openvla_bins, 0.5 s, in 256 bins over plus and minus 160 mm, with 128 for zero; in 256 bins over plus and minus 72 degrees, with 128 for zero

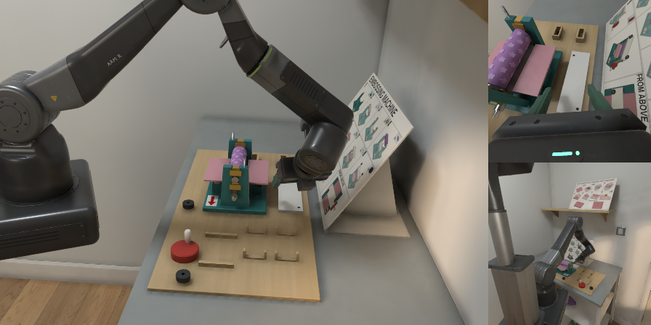R 114 46 1120, -17 33 93, 98 -7 21, 70. Base. Camera 600, 3 -90 -44

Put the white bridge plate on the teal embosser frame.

128 143 130 130 150 139 163 128 128 128
